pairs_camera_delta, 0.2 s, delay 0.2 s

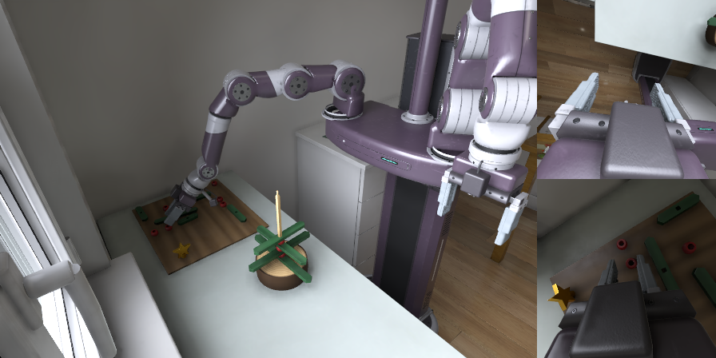R -332 128 1150, -61 74 27, -22 -49 85, 37. L 367 76 616, 6 85 52, -58 -39 72, 94. Base. Camera 1529, -6 -85 -52

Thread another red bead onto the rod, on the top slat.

R: position x=-15 y=+3 z=+7 rotation rx=+0.2 ry=-1.1 rz=+2.7 | L: position x=+0 y=+0 z=+0 | base forward=+0 left=+0 turn_left=+0.0
